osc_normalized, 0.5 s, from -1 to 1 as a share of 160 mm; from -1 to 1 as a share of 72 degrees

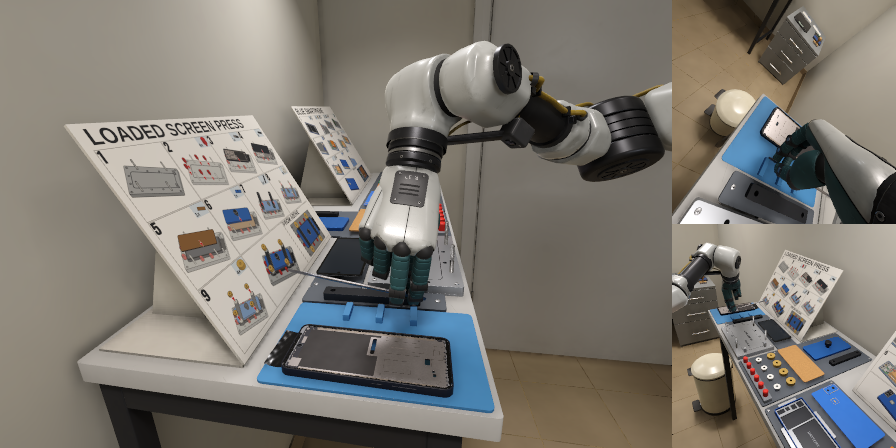R 477 -514 40, -4 -21 -98, 76 63 -17, 0, tips 15 41 124, 24 52 125, 6 53 125, -10 43 56, -22 42 51. Base. Camera 731 -255 240, -51 -80 -31, -83 55 -6

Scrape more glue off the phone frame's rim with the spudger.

[0.310, -0.171, 0.022, -0.163, -0.201, -0.025, 1.00, 0.000, 0.000, 0.000, 0.000, 0.000, 0.000, 0.000, 0.000, 0.000, 0.000, 0.000, 0.000, 0.000, 0.000, 0.000, 0.000, 0.000, 0.000]
